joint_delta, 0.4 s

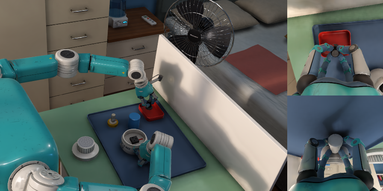R joints 67 39 -63 82 -89 62 99, 532 -77 831, 5 51 -86, -65 67 36, 32, tips 0 -23 123, 25 0 123, 0 22 122, -22 0 122. L joints 85 24 -74 38 -100 62 -23, 712 157 879, 40 -8 -91, 50 -82 29, 16, tips 0 14 121, 14 0 121, 0 -15 122, -15 0 122. Torso joints 391. Base. Camera -166 -928 2002, 48 62 -62, 84 -53 12

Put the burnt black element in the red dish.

R503497497497497503502485t500520490i472500485m500474485r526500485 L477482494478492467495485t500479485i469499478m499534472r532498474 B500500500
